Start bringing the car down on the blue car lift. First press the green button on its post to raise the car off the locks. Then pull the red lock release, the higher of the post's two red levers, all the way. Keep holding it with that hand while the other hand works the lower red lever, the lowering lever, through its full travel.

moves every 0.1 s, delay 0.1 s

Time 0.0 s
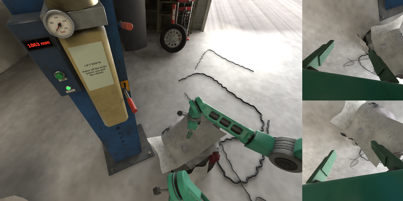C550 R559701357500600500522500597104e630635295 L524701270500600500522500598104e587632200

hold
B502496495
B507487483
B514475467
B519463452
B524453440
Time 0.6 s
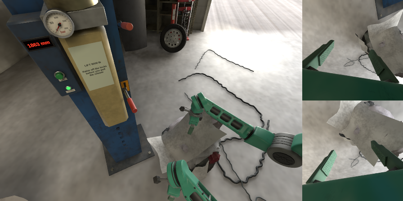C550 R563701364500600500527500596104e632635300 L524701279500600500527500596104e584632207

B526446431
B527444428
B527444429
B525449435
B521458446
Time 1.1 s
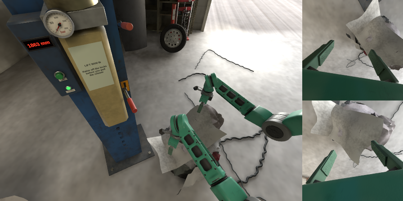C550 R593700408500600500551500586104e641635325 L533700336500600500551500586104e572632246

B515469460
B509482476
hold
hold
hold
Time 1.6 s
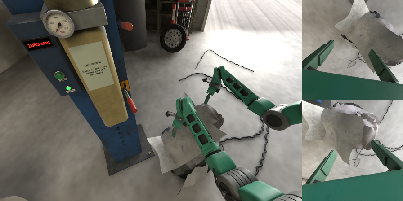C550 R608700422500600500560500580104e649635337 L541701357500600500560500580104e571632267

hold
hold
hold
R492490497502498502460 L495493493502500501460
R483479495504496503460 L489486486505501503460
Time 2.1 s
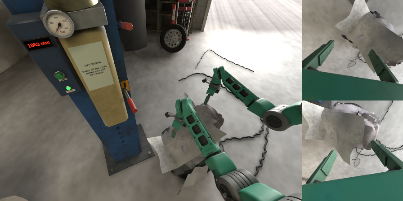C550 R608700422500600500559500580104e649635336 L541700356500600500559500580104e571632266

R474468490506493504460 L481479478507501505460
R468460489508492505500 L477474475509501506500
R465455488509491506500 L474469475510502506460
R465455488508491506461 L473469475509502507460
R465456488508491505500 L471468478509502507460
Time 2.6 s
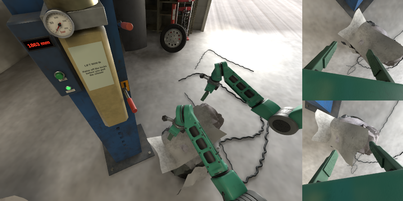C550 R593681416490599513548494587089e652634331 L531687344491598515562494578083e575635251

R465455489509491505500 L471468479510502507460
R465456488509491505500 L470468480509501507460
R466456488509491504500 L470468480509501507460
R465455489509490503500 L468467483509502506460
R465455488509491503500 L467467484509502506460
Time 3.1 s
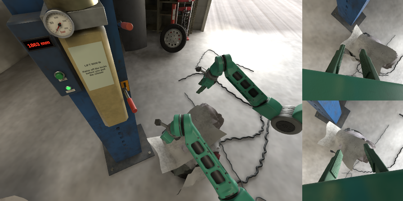C550 R575658409479594526535483592062e652633332 L515670333479592532565489575038e580636238

R464454489509491503500 L466466486509501507467
R464454488509491503500 L466466487508501507500
R464454489509491503500 L465466489508502507500
R465455488510491502500 L464465490508502507500
R465455488510491501500 L465466491508501507500
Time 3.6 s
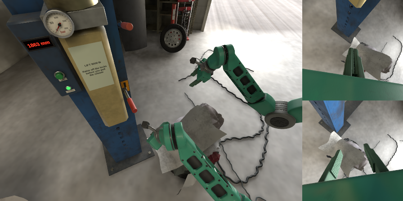C550 R559636403470588536522470593062e645630337 L500654326471584545569486571000e582635237

R465455488510491501500 L464465492508501507500
R465455489510491501500 L463466494508502507500
R464455489510490501500 L462466495508502507500
R464454489511490500500 L462467497508501506500
R464454489511491500500 L462465499508501506500
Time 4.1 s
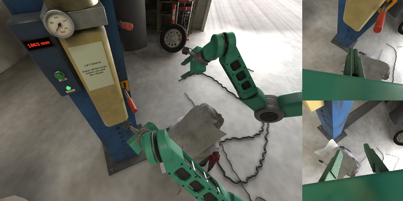C550 R541613397461580545508454588062e631625342 L481637322462573557573485567000e576634242

R464455489511491499500 L462466500507501507500
R464455489511491499500 L462467501507502507500
R463454489512490498500 L462467503507502507500
R464456490513490498500 L462468504507501507500
R463455491513490498500 L461468506507501507500
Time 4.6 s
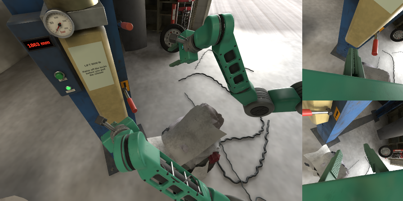C550 R520587390454570554491435575062e613614343 L459617322455559568577486563000e562632247

R463456491514490497500e472472495 L461469508507501507500e482495505
R463456491515490496500 L461470510506501507500e469490510
R463458492515490495500 L461472511506501506500e467488511
R463460494515489495500 L459470514506501507500e468486511
R465462495516489494500 L461471516506501508500e470483509
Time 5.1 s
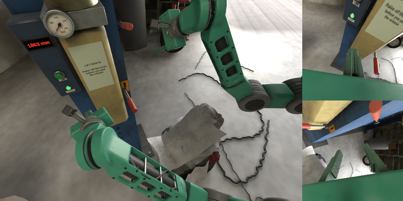C550 R500564385448558562474419553062e597600340 L438602326451545574580489559000e545626252

R469470497516490493500 L463475519506501507500e473483511
R471473499516490493500 L462477522506501507500e473482512
R474479502515491492500 L463478526506501508500e474480513
R478484504515491491500 L465482529505501508500e477480514
R481490505514491492500 L469487530504501508500e480480514
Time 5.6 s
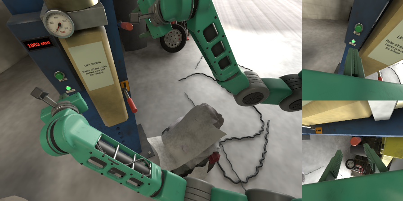C550 R485550384443547568456413523062e588589338 L418589337447530579582494557000e530617257

R486495506512493493500 L474492530504501507500e485483514
R491499506509495494500 L482497525503500505500e490487511
R494500505507496495500 L488499519502500504500e494491509
R497500503 L495501512e498496505
Le500500502
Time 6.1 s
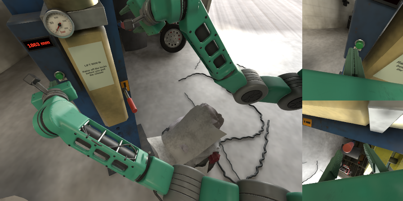C550 R479548387441541569445417502062e586586338 L407585349446521581583500555000e522608263

hold
R500500500500500500500
hold
hold
R497508510 L501502509
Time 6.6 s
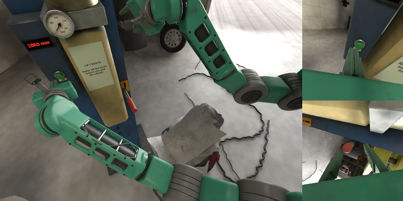C550 R479548387441541569445417502062e585586338 L407586349446521581583500555000e522608264

R493516519 L502503517500501500500
R489520524 L501503522
R487518523 L499502520
R487514520 L497501517
R490509515500501500460 L497500513
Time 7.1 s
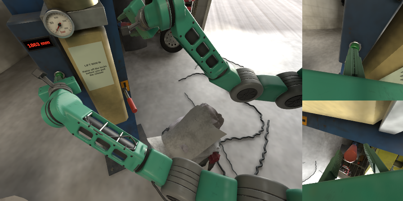C550 R474556396441541569444417502062e585588342 L407587358447521582584500555000e521605267

R493505509500500500460 L497500510
R496503505500500500460 L497500508
L497500508
R499499502501500500460
R499498501501500500460
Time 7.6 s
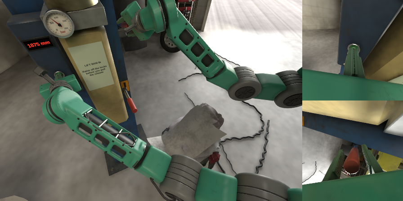C550 R472558399441541570444417503046e584588344 L406587360446521582584500555000e520603269

R499499501500500500460
hold
hold
hold
hold
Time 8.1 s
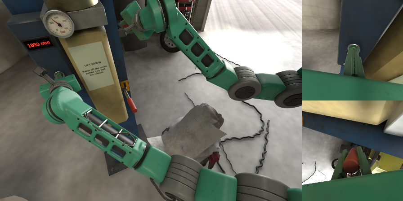C550 R471558400441541570445417502025e584588344 L406587360447521582584500555000e520603269

hold
L498500506
L501501497
L506502484500500499500
L514506468499501496500
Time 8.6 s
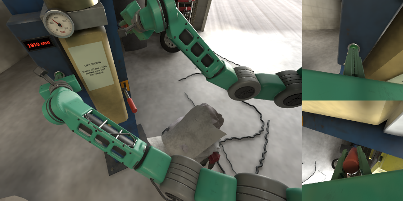C550 R471558400441541570445417502025e584588344 L407587359447520582584500554000e521604268

L522511458498502492540
L529514458497504487540
R501500502 L534517463497505484540
R501503501503500501500 L537519470497505482540
R501508500506500502500 L540522476496505482540
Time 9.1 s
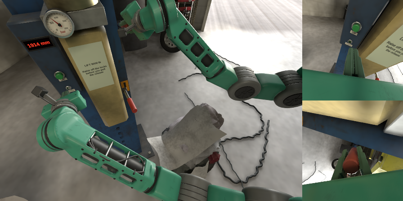C550 R471558400441541570445417502025e584588344 L419592341455531583585488551000e527614259

R501515500512500504500 L543524483496506482540
R501522499516500506500 L544526488496506481540
R501526500519500507500 L545527495496505481540
R500527501520499507500 L545527500496505482535
R500528503521499506500 L545527505497506482500
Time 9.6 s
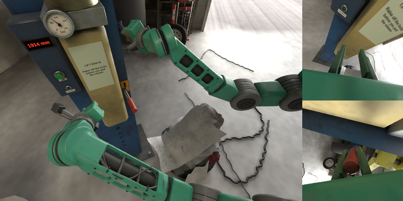C550 R472565399439520577453413485024e590600341 L442606334476548584580461545041e535620254

R499527505520499506500e514520499 L542526508497506482500e510509501
R498527507520499506500e518525500 L541526512496506481500e504505501
R498526508520499505500e510517501 L538526515496505481500e507504504
R497525510520499505500 L535524517496505482500
R497523510518499504500e505516505 L532523519497505483500e502499504
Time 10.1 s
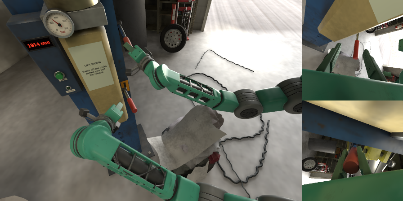C550 R471576400439489578465415460024e599614340 L461618339499556583569441541062e541623255

R497520510515499503500e503512504 L525519518497505484500e498498507
R497516509512499502500 L521516517497505485500
R497513508510499501500 L514512515498503490500
R497511507508499500500 L510512513499501494500
R498507505505499499500 L505507508
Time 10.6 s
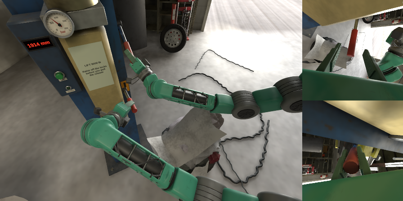C550 R470584403442465573472424442024e600618342 L474629349521557579554425539062e541623259

hold
hold
hold
hold
hold
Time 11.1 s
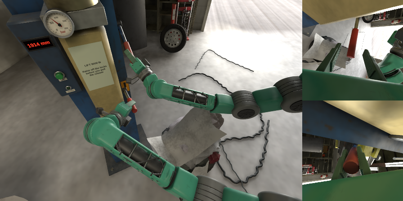C550 R470584403442465573472423442024e600617342 L475630350522557579553425539062e541623259

L499499501
hold
L500499501
hold
hold
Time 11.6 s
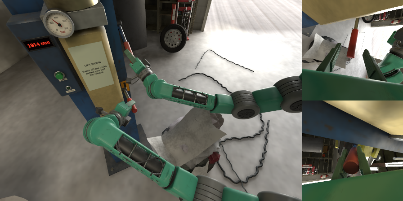C550 R470584403442465573473423442024e600617342 L474629350522557579553425539062e541623259

L503507512
L507514522
L509518526
L507516523500500500476
L505512518
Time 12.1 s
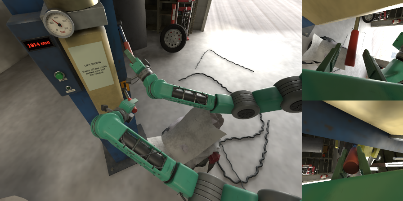C550 R470584403442465573473423442024e600617342 L477635358522557579553425539062e542623261

L503508512
L502504506
hold
hold
L499499500500500500460
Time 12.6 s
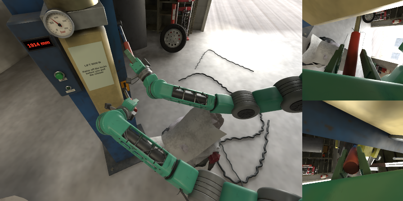C550 R470584403442465573473423442024e600617342 L478638362522557579553425539041e542623263

L499499501500500500462
L500499501
hold
L501499501
hold
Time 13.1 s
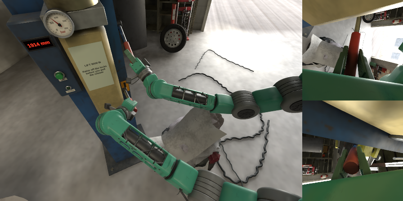C550 R470584403442465573473423442024e600618342 L478638362522557579553425539025e542623263

L501500501501500500500
L501504501504500502500
L501509501508500503500
L501516501513500505500
L501521502516500507500
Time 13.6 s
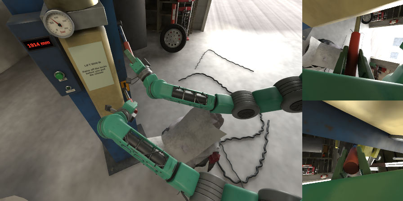C550 R470584403442465573473423442024e600617342 L478640362520552583555424535025e544624262

R499507505 L500525504518501507500
L500525505518501507500
L499524506517501507500
L499521507514501506500
L499518507511501505500
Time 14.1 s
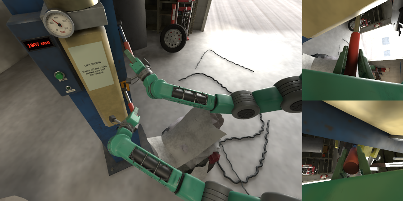C550 R470584403442465573473423442024e600617342 L477650363515528595565425512026e550630257

L499515506509501504500
L499512506507501503500
L499510505505501502500
L500509505504501502500
L500508505503501502500
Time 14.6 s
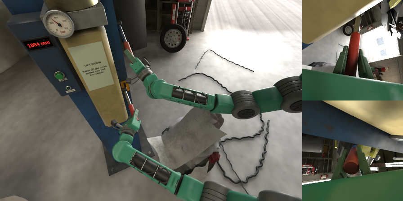C550 R470584403442465573473423442024e599617342 L477654365513516598568427503026e550631257

L500508505503501502500
L500508504
L500508505503501502500
L500509505
hold
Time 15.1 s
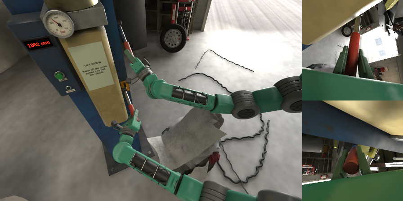C550 R470584403442465573473423442024e599617342 L476655365513513598569428501026e549631257

hold
hold
hold
R499507505
hold
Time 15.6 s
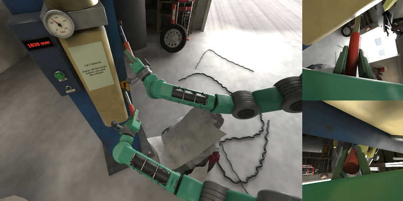C550 R470584403442465573473423442024e599617342 L476655365513513598569428500026e549631257

hold
hold
hold
hold
hold
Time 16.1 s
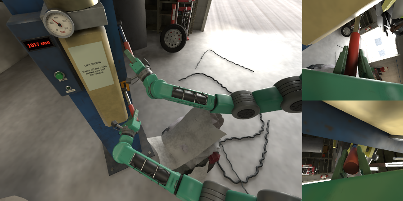C550 R470584403442465573473423442024e599617342 L476655365513512598569428500026e549631257

hold
hold
hold
hold
L500509505
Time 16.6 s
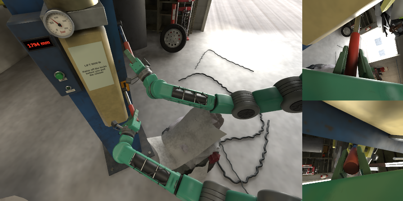C550 R470584403442465573473423442024e599617342 L476655365513512598569428500026e549631257

L501504502496501500500
L502497499490501498500
L503489497486501496500
L503485497485502495500
L503483498484502495500
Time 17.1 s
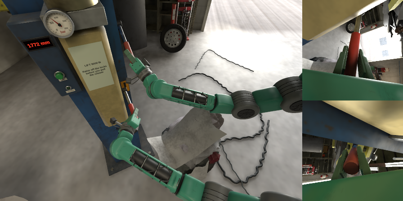C550 R470584403442465573473423442024e599617342 L477651364514527595564424512025e550631256

L503482498484502494500
L502483500485501495500
L502483500485501495500
R500505504504500499500 L501486501487501496500
R500504503503500499528 L501490501491501497527
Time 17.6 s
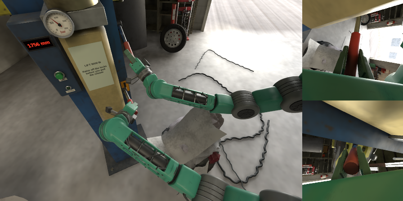C550 R470584403442465573472423442024e600617342 L478640362520553583554424536025e545626261

L501497501
L501499501500501501500
hold
hold
hold
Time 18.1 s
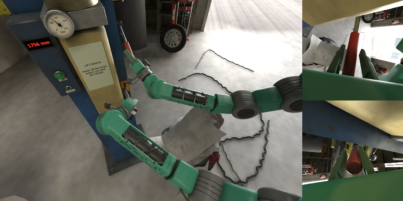C550 R470586404441465573472424441037e600618343 L478638363522556580553425539044e542623263

hold
hold
R501500498 L499500499
R507503491 L497495491
R514508482 L495489481
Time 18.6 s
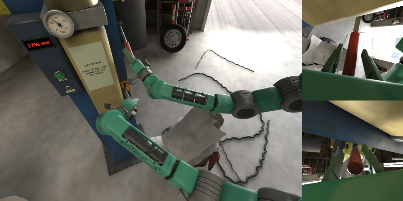C550 R470585404441464572472425440052e600618343 L478637362522557580553425539052e542623263

R522514471 L493483468
R528513464500500501500 L493481460
R531512461 L493482454
R531510461 L495486453
R529507464 L497489456
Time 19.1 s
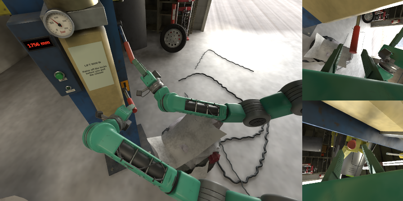C550 R483591388441464572472425440052e613626337 L475629343521556580553425539052e543624257

R526504468 L499493461
R522502474 L500496468
R516501481 L500498477
R508500490 L500500488
L500500496
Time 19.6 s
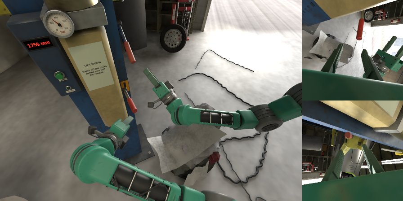C550 R495593374441464572472425440052e625631333 L475626326521556580553425539052e545625250

R500500500
hold
hold
hold
L500501500
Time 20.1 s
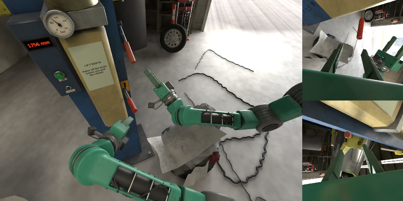C550 R495593374441464572472425440052e626631333 L475626326521556580553425539052e546625250

hold
hold
hold
hold
hold
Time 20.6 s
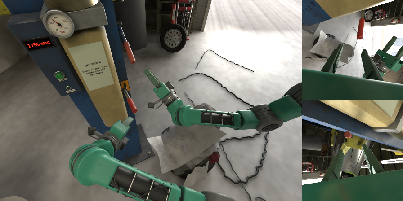C550 R495593374441464572472425440052e626631333 L475626326521557580553425539052e546625250

hold
hold
hold
hold
hold
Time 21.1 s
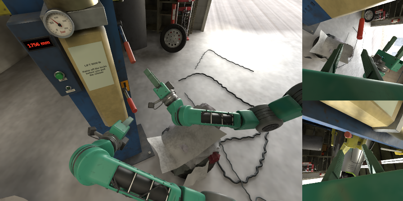C550 R495593374441464572472425440052e626631333 L475626326521557580553425539052e546625250

hold
hold
hold
hold
hold
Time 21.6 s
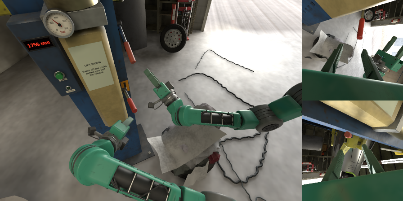C550 R495593374441464572472425440052e626631333 L475626326521557580553425539052e546625250

done
